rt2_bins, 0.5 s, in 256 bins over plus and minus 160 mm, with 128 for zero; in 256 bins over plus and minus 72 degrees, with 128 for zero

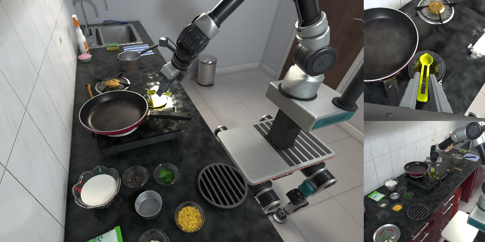R 588 -155 203, 30 -39 -87, -81 -58 -3, 22. Camera 753 521 664, -26 -69 -67, -94 34 2

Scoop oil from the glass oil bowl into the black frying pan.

0 128 128 128 128 128 128 219
